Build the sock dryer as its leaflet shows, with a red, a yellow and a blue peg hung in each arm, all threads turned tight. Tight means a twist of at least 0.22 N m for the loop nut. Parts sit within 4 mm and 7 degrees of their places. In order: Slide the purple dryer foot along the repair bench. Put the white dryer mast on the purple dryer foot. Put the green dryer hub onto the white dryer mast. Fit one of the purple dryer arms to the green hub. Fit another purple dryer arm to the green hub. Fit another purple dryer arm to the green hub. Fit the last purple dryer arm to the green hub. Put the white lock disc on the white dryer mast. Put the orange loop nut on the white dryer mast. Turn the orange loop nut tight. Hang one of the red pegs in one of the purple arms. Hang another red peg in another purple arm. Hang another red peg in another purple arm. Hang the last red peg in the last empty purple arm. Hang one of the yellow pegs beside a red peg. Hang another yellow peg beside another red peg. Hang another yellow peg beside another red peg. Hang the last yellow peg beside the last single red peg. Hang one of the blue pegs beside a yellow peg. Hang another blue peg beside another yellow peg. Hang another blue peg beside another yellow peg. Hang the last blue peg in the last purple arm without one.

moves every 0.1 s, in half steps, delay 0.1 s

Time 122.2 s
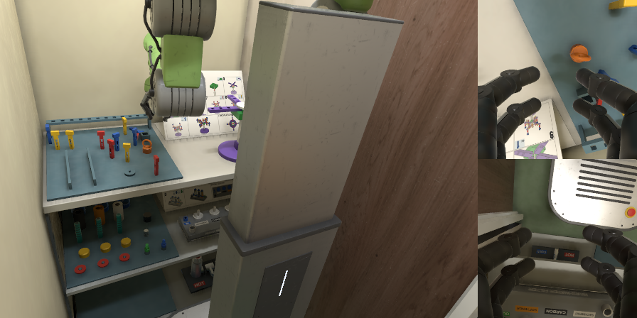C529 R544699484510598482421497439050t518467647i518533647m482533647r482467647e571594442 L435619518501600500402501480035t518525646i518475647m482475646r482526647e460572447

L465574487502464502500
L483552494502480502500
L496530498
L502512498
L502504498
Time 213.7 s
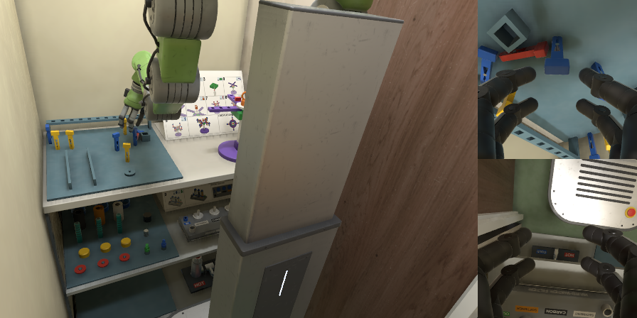C529 R544699484510598482421497439050t518467647i518533647m482533647r482467647e571594442 L409632527473596504484500401042t519529647i518471647m482471646r482529646e456577453

L500510498
hold
hold
Lt500497500i500503500m500502500r500498500
Lt500492500i500509500m500508500r500492500
Lt500488500i500512500m500512500r500488500
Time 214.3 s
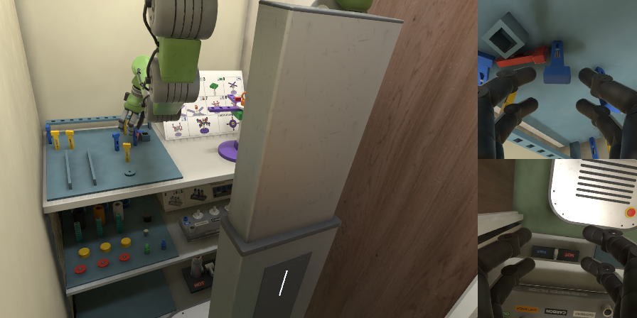C529 R544699484510598482421497439050t518467647i518533647m482533647r482467647e571594442 L409634527473596504484500401037t519526647i518473647m482473646r482527646e456577453

Lt500488500i500512500m500512500r500488500
Lt500489500i500512500m500512500r500488500
Lt500495498i500509497m500506498r500494498
Lt500486493i500524489m500518491r500482491
Lt500476486i500537478m500528482r500472482
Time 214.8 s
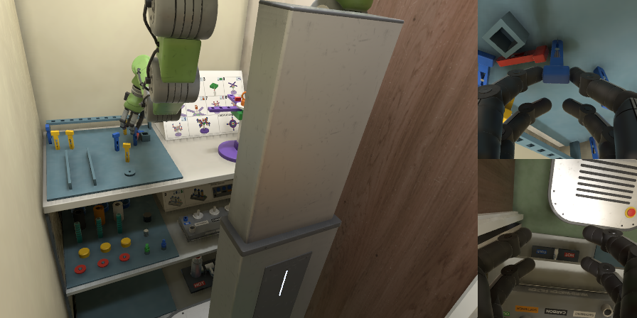C529 R544699484510598482421497439050t518467647i518533647m482533647r482467647e571594442 L409634527473596504484500401021t519518647i518481647m482490644r482511644e456577453

L500496498t500473485i500538477m500527482r500473482
L500490498t500470485i500539478m500524486r500476486
L502484496t500471485i500539477
L515478494
L530476488500504500500
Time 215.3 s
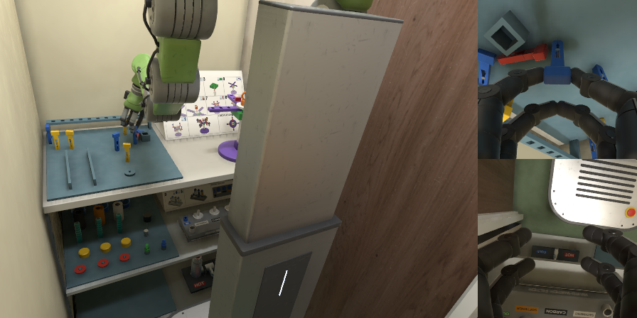C529 R544699484510598482421497439050t518467647i518533647m482533647r482467647e571594442 L410631527473596504484500401019t519517646i518482646m482495641r482505641e457577453

L549484480500506500500
L566490474500508500500
L577494470500508500500
L577496470498508500500
L564506476498506500500
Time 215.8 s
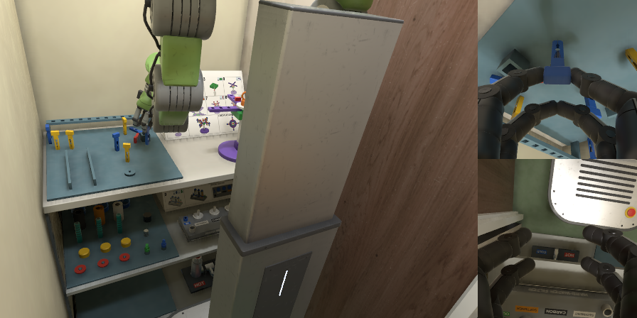C529 R544699484510598482421497439050t518467647i518533647m482533647r482467647e571594442 L427628520473596507477500403019t519517646i518482646m482495642r482505641e465582443

L544512484
L523516491500502498500
L509514495
L502510496
hold
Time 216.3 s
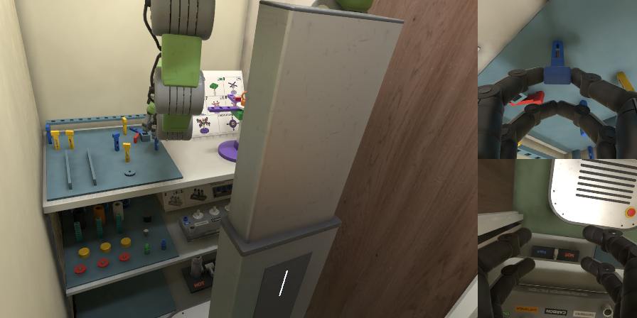C529 R544699484510598482421497439050t518467647i518533647m482533647r482467647e571594442 L433632518473596507476500403019t519517646i518482646m482495642r482505641e467584440

hold
L500498498
hold
L500502498
L500506498
L500508498500500502500
L500508500
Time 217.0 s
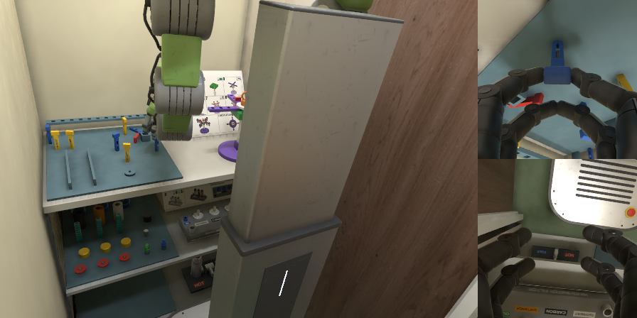C529 R544699484510598482421497439050t518467647i518533647m482533647r482467647e571594442 L433633518473596507476500403019t519517646i518482646m482495642r482505641e467584440

L500506500
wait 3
Lt500485494i500522491m500513493r500487493
L500500498t500500501i500501500m500501500r500499500
Lt500501500i500499500m500499500r500501500
Lt500501500i500499500m500499500r500501500
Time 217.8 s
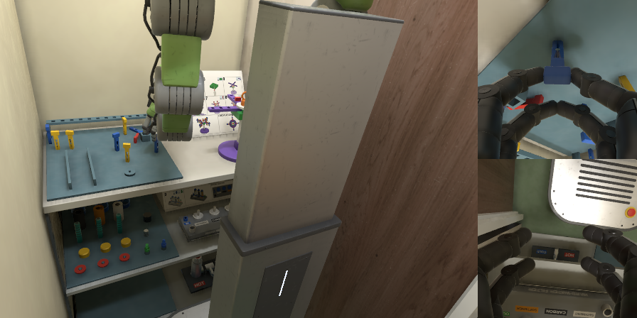C529 R544699484510598482421497439050t518467647i518533647m482533647r482467647e571594442 L433634518473596507476500403022t519519647i518481647m482494642r482506642e467584440

Lt500501499i500499500m500499500r500501500
Lt500502500i500498500m500498500r500502500
Lt500509499i500492499m500486502r500513502
Lt500511500i500490499m500482503r500518503
Lt500508500i500493500m500483503r500517503
Lt500502500m500489502r500511502
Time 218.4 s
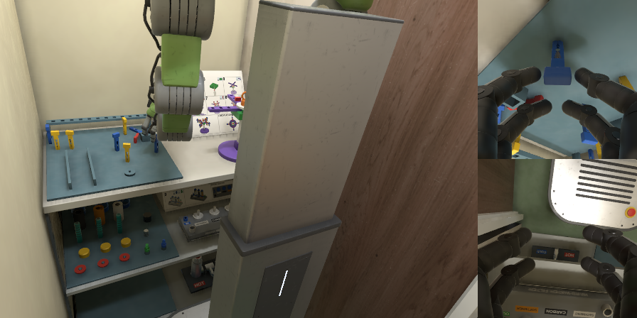C529 R544699484510598482421497439050t518467647i518533647m482533647r482467647e571594442 L433634518473596507476500403041t519529646i518472646m482480645r482520644e467584440

Lm500494501r500506501
Lt500499500m500496501r500503501
Lr500502501
hold
L500494498
L500484498
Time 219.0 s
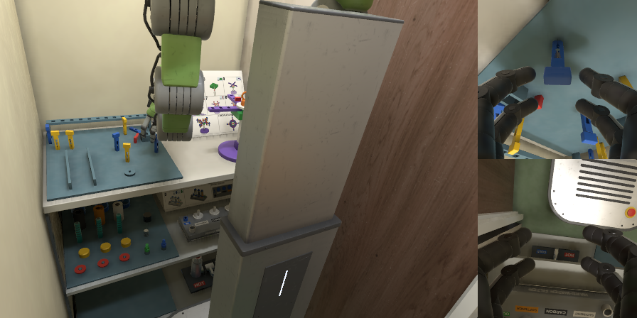C529 R544699484510598482421497439050t518467647i518533647m482533647r482467647e571594442 L433634518473596507476500403043t519529646i518470647m482471646r482529647e467584440

L500474498
L500470498
L500472498
L500480498
L500488498
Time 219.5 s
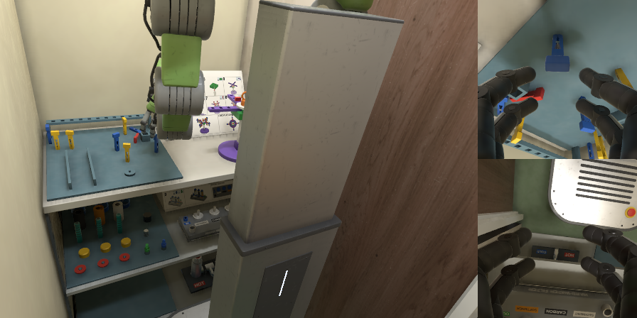C529 R544699484510598482421497439050t518467647i518533647m482533647r482467647e571594442 L433628518473596507476500403043t519529646i518470647m482471646r482529647e467583440

hold
hold
hold
L498494500500506498500t500496500i500505500m500505500r500495500
L492488501500514498500
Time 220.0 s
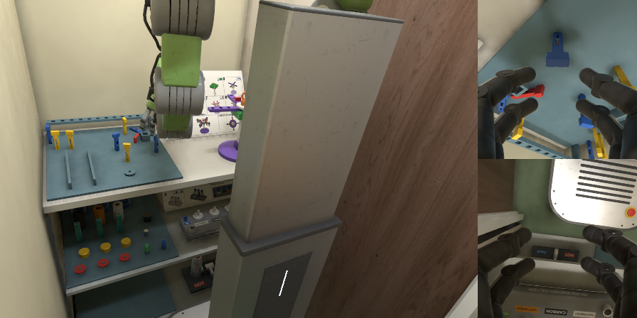C529 R544699484510598482421497439050t518467647i518533647m482533647r482467647e571594442 L432627518473596507474500403041t519528646i518471647m482472646r482528647e467583441

L484492502499528496500t500496500i500505500r500495500
L475500505497542494500t500496500i500505500m500505500r500495500
L466510510495556491500t500498500i500504499m500503499r500496499
L460516513495568491500t500489497i500516495m500516495r500484495
L456520516493574491500t500499500i500501500m500501500r500499500
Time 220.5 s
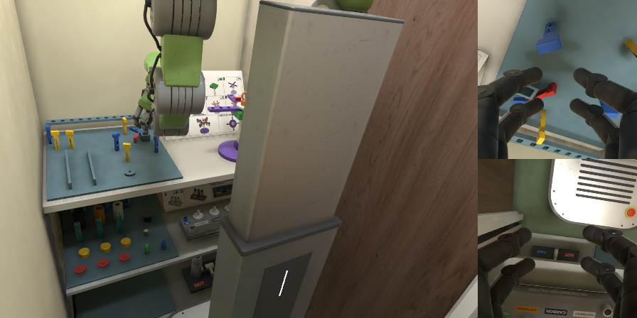C529 R544699484510598482421497439050t518467647i518533647m482533647r482467647e571594442 L426628521483598513437499422026t519521646i518480646m482480645r482519646e462581442

L456522516491576491500t500492498i500511497m500511497r500489497
L456520516491576493500t500504502i500494503m500494503r500507503
L458520515491574495500
L464516512492562497500i500493502
L473516509494552499500
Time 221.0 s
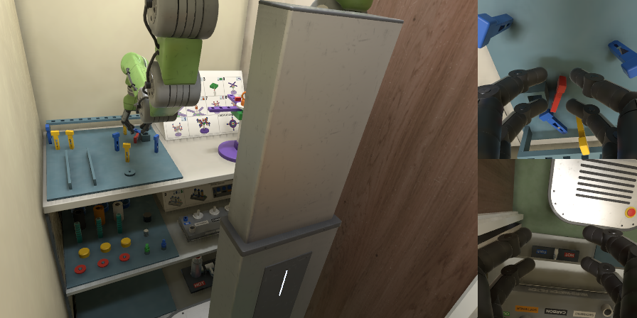C529 R544699484510598482421497439050t518467647i518533647m482533647r482467647e571594442 L415634526498600510403500476025t519521647i518480647m482481647r482520647e452575451

L481518508496538499500r500501500
L487524504496524499500m500499500
L494522501
L498516498
L502508498
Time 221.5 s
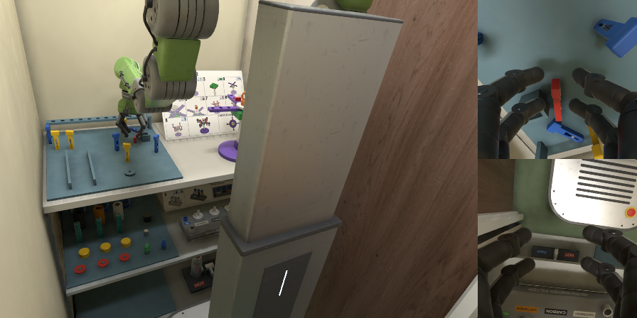C529 R544699484510598482421497439050t518467647i518533647m482533647r482467647e571594442 L412640527500600507400501496027t519521647i518479647m482479647r482521647e449573455

hold
hold
hold
L500512498
L502524500
L502534500
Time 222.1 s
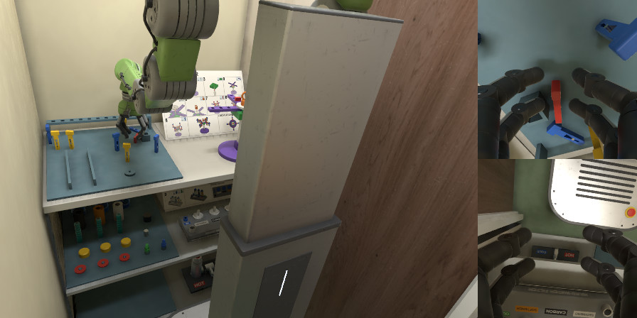C529 R544699484510598482421497439050t518467647i518533647m482533647r482467647e571594442 L412642527500600507400500495027t519521647i518479647m482479647r482521647e449573455

L502534500
L500526498
L500516498
hold
hold
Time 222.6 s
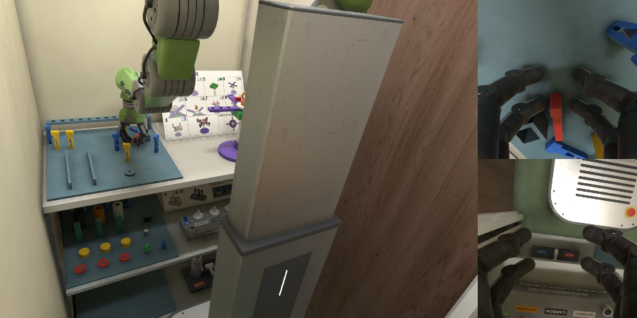C529 R544699484510598482421497439050t518467647i518533647m482533647r482467647e571594442 L412649527500600507400500495027t519521647i518479647m482479647r482521647e449573456

hold
Lt500495500i500505500m500506500r500495500
L502500498
Lt500495500i500505500r500494500
Lt500495500i500505500m500506500r500494500
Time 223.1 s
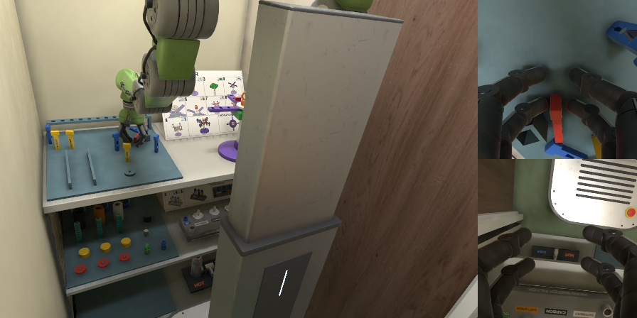C529 R544699484510598482421497439050t518467647i518533647m482533647r482467647e571594442 L412649527500600507400500495018t519517647i518483647m482484647r482516647e449573456

Lt500495500i500505500m500506500r500494500
Lt500495500i500505500m500506500r500494500
Lt500495500i500505500m500501500r500499500
L500498498t500495500i500505500
Lt500495500i500505500
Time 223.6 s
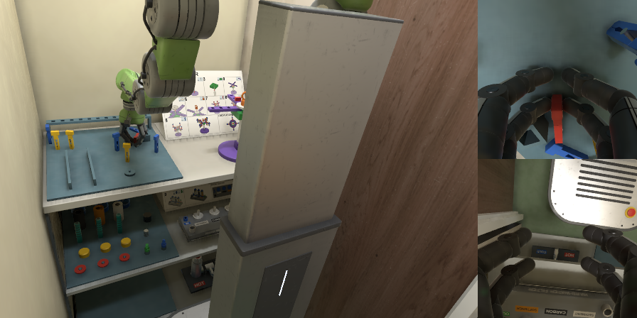C529 R544699484510598482421497439050t518467647i518533647m482533647r482467647e571594442 L412649527500600507400500495004t519509647i518490647m482487648r482513648e449573456

Lt500495500i500505500m500501499r500499499
L500494498t500499499i500502499m500504498r500496498
L500486498t500493496i500510494m500514494r500486494
L500470498t500485491i500523486m500526487r500474487
L502450498t500482489i500526484m500529484r500471484
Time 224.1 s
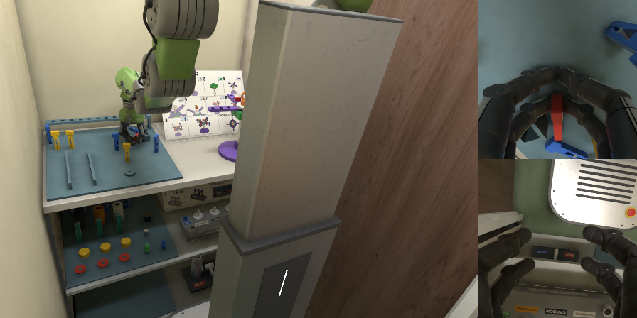C529 R544699484510598482421497439050t518467647i518533647m482533647r482467647e571594442 L412647527500600507400500495000t519506646i518494646m482488646r482512646e449573456

L502430498500502500500t500489494i500516492m500520491r500481491
L504414499t500498499i500505498m500509497r500491497
L510402499496510499500t500501500i500501500m500505498r500495498
L522396501488520498500i500500499m500506498
Re500500500 L540392505480534499500i500500499r500494498e505434539
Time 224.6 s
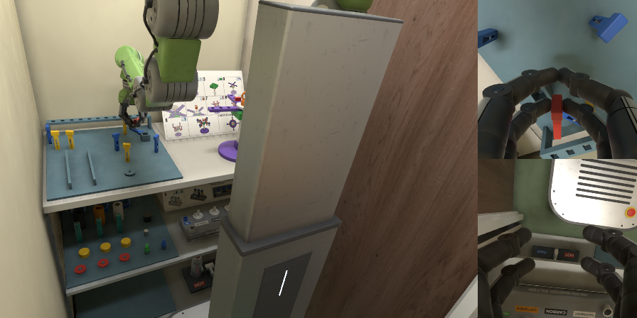C529 R544699484510598482421497439050t518467647i518533647m482533647r482467647e571594442 L414624527500600504400500503000t519507646i518493645m482488647r482512647e450569456

Re502500500 L558388507473548503500i500501499e516414548
L573386509467562506500
L584386509463570509500t500490495i500515493m500520491r500480491
L590394510462574513500t500480488i500528483m500533481r500467481
L592408508463574519500t500478487i500530480m500536478r500464478
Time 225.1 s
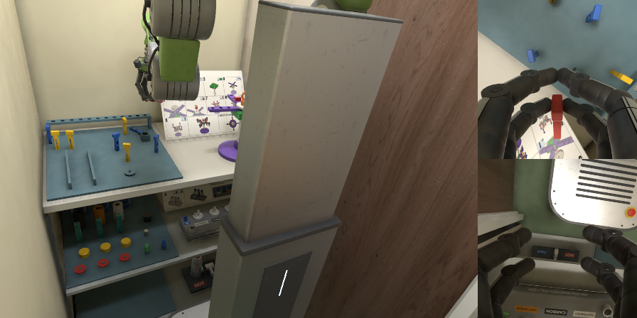C529 R544699484510598482421497439050t518467647i518533647m482533647r482467647e571594442 L432595529488597480416501554000t519505645i518495644m482489646r482511647e459544467

L592430506467574524500t500486492i500521488m500527485r500473485e576438522
L592448504470576528500t500493496i500511494m500518492r500482492e582478507
L591466502476574531500t500500499i500501499m500508497r500492497e582508492
L589480501480574534500t500502500i500498501m500505498r500494498
L587488499485574536500t500502500i500498501r500494498
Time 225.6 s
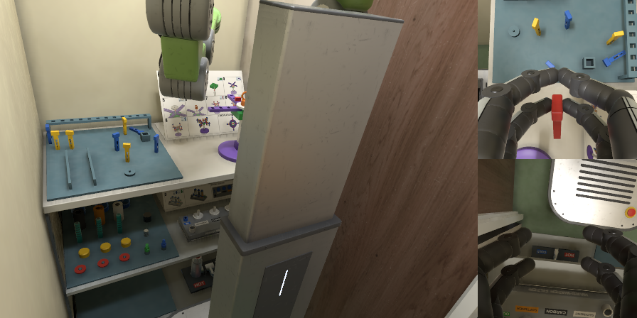C529 R544699484510598482421497439050t518467647i518533647m482533647r482467647e571594442 L454583530448583479467503594000t519507645i518494644m482488647r482512647e480539467

L587488499489574539500
L587488497495574540500t500496498i500506497m500513495r500488495
L585488497501574538500t500485492i500520488m500527486r500473486
L581488496507572537500t500476486i500532478m500538475r500462475
L579490496511572538500t500480487i500527481m500535477r500464477
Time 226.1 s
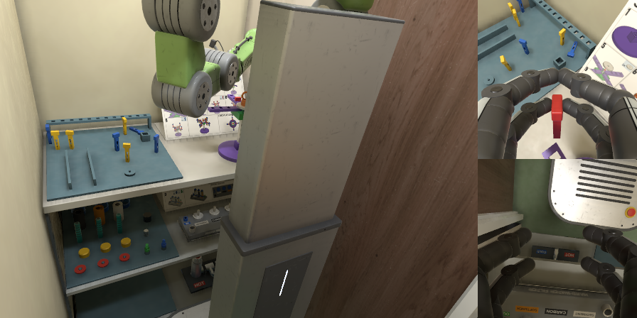C529 R544699484510598482421496439050t518467647i518533647m482533647r482467647e571594442 L476579532422559523532505595000t519505644i518495643m482489646r482511647e492551448

L579490498517574537500t500488493i500518489m500527485r500473485
L579490498522574533500t500495497i500509496m500518492r500482492
L575490498525572527500t500502500i500499500m500508497r500492497
L567492499525566523500t500504501i500496502m500505498r500495498
L555496499524556517500r500494498
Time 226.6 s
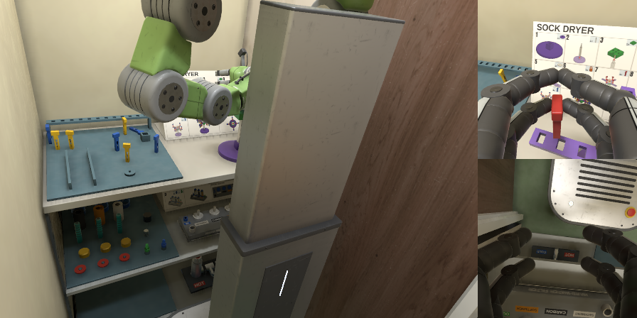C529 R544699484510598482421497439050t518467647i518533647m482533647r482467647e571594442 L497575533442529576581507559000t519508644i518493644m482488647r482512647e486564425

L540506499521542511500
L526514499513528506500t500490496i500513494m500520491r500480491
L512518500508514503500t500480490i500527483m500533481r500467481
L504514501t500476486i500532477m500539474r500461474
Lt500484491i500523486m500531482r500468482
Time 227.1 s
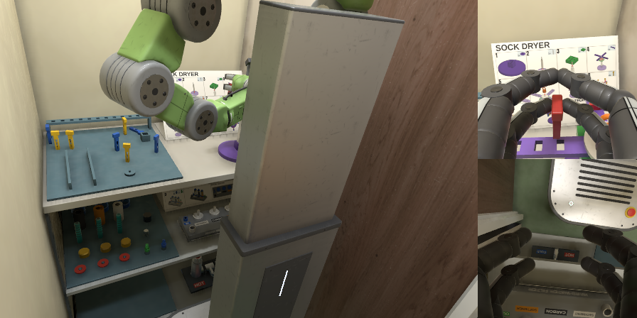C529 R544699484510598482421497439050t518467647i518533647m482533647r482467647e571594442 L503578534459517590591507540000t519505643i518495643m482490646r482511647e481569417

Lt500492495i500513493m500522489r500477489
Lt500499499i500504499m500513495r500487495
Lt500505501i500496502m500505498r500495498
Li500496502r500494498
hold
Lt500497499i500504498m500511495r500489495
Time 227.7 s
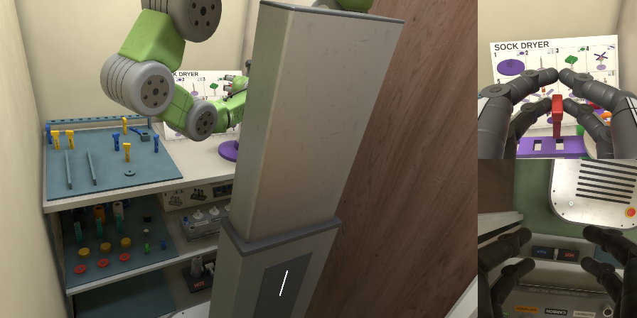C529 R544699484510598482421497439050t518467647i518533647m482533647r482467647e571594442 L503578534459517590591507540002t519509644i518492645m482488647r482512647e481569417

Lt500485493i500520489m500525487r500474486
Lt500476487i500532478m500537476r500462476e500494500
L500492498498500498500i500529480r500463476
L498486498497500496500t500487493i500520488m500529484r500471484
L496482499493498491500t500494497i500511495m500520491r500480491
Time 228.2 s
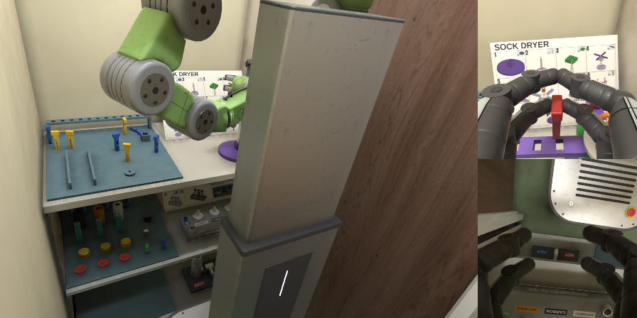C529 R544699484510598482421497439050t518467647i518533647m482533647r482467647e570593442 L504577534459518590591506540000t519505643i518495643m482489646r482511646e481567417

L496482501492498487500t500501500i500501500m500510496r500490496
L496492501492498487500t500504501i500496502m500505498r500495498e503498504
L496508499491498489500t500504501e501506504
L496514499495498491500i500497501m500506498e502506502
L498512498t500493497i500510495m500517493r500483493e500504500
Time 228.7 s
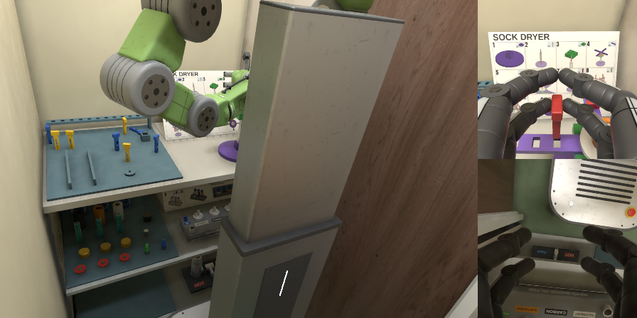C529 R544699484510598482421497439050t518467647i518533647m482533647r482467647e571594442 L503576534460529587591500542002t519509644i518492645m482488647r482512647e481567419

L498510498t500481491i500525485m500531483r500469483e500502500
L500504498t500475485i500533477m500539474r500461474e500502500
Lt500482490i500524484m500533480r500467480e500500500
Lt500490494i500516491m500524487r500476487
Lt500497498i500506497m500515493r500485493
Lt500504501i500496502m500505498r500495498
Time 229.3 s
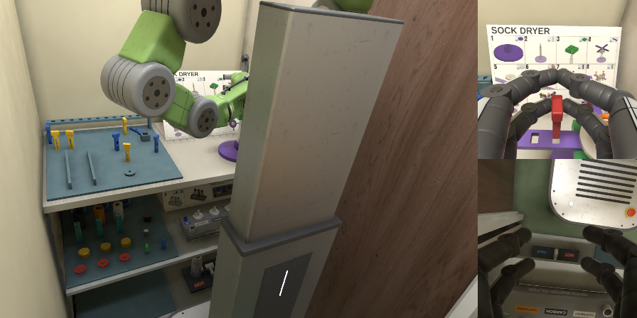C529 R544699484510598482421497439050t518467647i518533647m482533647r482467647e571594441 L502578534460529587591499542000t519505643i518495643m482489646r482511646e481567418

Lt500504501
Lr500494498
Lt500494497i500508496m500515493r500484493
Lt500483492i500523486m500529484r500470484
Lt500476486i500533477m500539475r500461474
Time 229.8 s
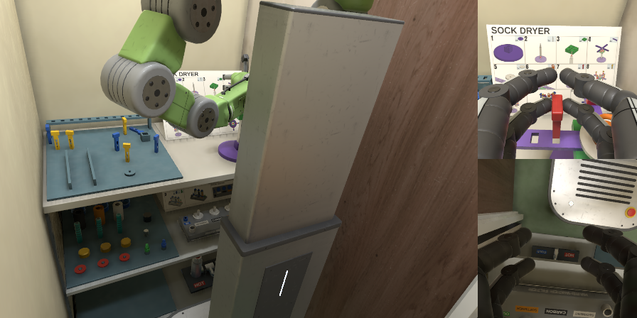C529 R544699484510598482421497439050t518467647i518533647m482533647r482467647e571594441 L502578534460529587591499542000t519507643i518494644m482489646r482512647e481567418

Lt500482490i500525484m500534480r500466479
Lt500490495i500517491m500525487r500475487
Lt500497498i500507497m500516493r500484493
L500502498498502502500t500504501i500497502m500506498r500494498
L502508498498504502500t500504501i500496502m500505498r500494498
L502514498498504502500t500503501r500494498
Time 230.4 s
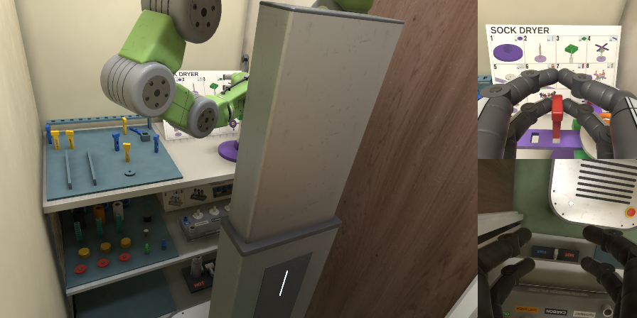C529 R544699484510598482421497439050t518467647i518533647m482533647r482467647e571594441 L503579534461530587591500541000t519508644i518493645m482488647r482512647e481567418

L500516498t500495498i500506497m500514494r500486494
L500518498t500484492i500522487m500528485r500472485
L500518498t500476486i500533477m500539475r500461474
L500512498t500481490i500527483m500534479r500465479
Lt500489494i500518490m500526486r500474486
